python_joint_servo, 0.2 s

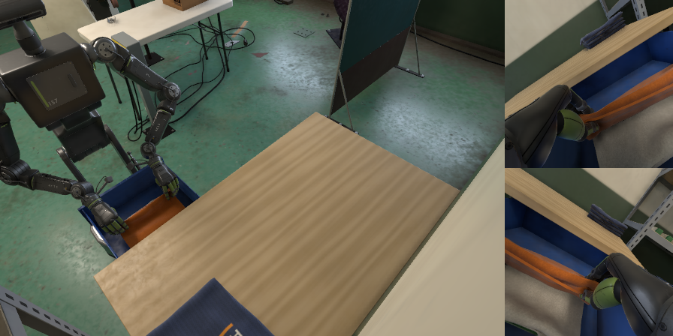R joints 1 19 -35 94 -27 -35 61, 470 -105 742, 37 15 -92, 93 -1 37, 1, tips 15 34 125, 22 51 126, 4 50 126, -12 47 122, -28 48 109. L joints 25 36 -73 95 -30 -49 98, 469 115 744, 37 -14 -92, -93 0 -38, 2, tips 16 -33 126, 23 -51 126, 2 -50 125, -12 -47 122, -27 -49 109. Torso joints 476. Base. Camera 1343 -127 1849, -50 42 -76, 68 73 -5
right.servo_j([0.014, 0.325, -0.615, 1.645, -0.470, -0.619, 1.062])
right.gripper.move(0.001)
right.move_thumb(0.015, 0.034, 0.125)
right.move_index(0.022, 0.051, 0.126)
right.move_middle(0.004, 0.050, 0.126)
right.move_ring(-0.012, 0.047, 0.122)
right.move_little(-0.028, 0.048, 0.109)
left.servo_j([0.428, 0.627, -1.279, 1.665, -0.526, -0.859, 1.710])
left.gripper.move(0.002)
left.move_thumb(0.016, -0.033, 0.126)
left.move_index(0.023, -0.051, 0.126)
left.move_middle(0.002, -0.050, 0.125)
left.move_ring(-0.012, -0.047, 0.122)
left.move_little(-0.027, -0.049, 0.109)
torso.move(0.476)
base.move(0.000, 0.000, 0.000)

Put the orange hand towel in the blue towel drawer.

right.servo_j([-0.002, 0.334, -0.624, 1.648, -0.462, -0.627, 1.067])
right.gripper.move(0.000)
right.move_thumb(0.020, 0.072, 0.107)
right.move_index(0.019, 0.029, 0.116)
right.move_middle(0.005, 0.041, 0.120)
left.servo_j([0.422, 0.632, -1.304, 1.664, -0.520, -0.866, 1.727])
left.gripper.move(0.000)
left.move_thumb(0.020, -0.072, 0.107)
left.move_index(0.018, -0.029, 0.115)
left.move_middle(0.005, -0.039, 0.120)
